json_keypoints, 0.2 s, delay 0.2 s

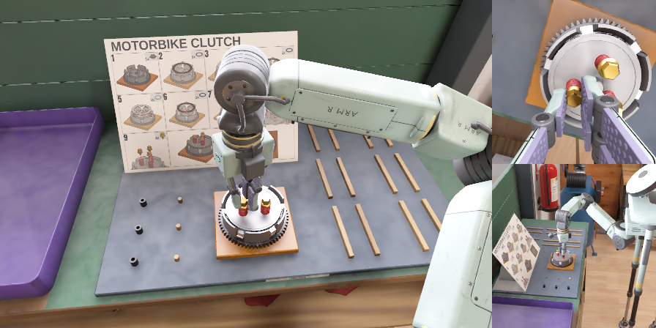R 596 149 117, 0 1 -100, 33 -95 0, 14. Camera 225 178 590, 69 -7 -72, -10 -100 0
{"arm": {"points": [595.5, 148.2, 236.8, 590.2, 164.6, 116.9, 601.1, 132.9, 116.8]}}

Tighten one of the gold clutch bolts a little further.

{"arm": {"points": [595.3, 148.5, 236.8, 593.0, 158.8, 116.8, 597.7, 139.4, 116.7]}}
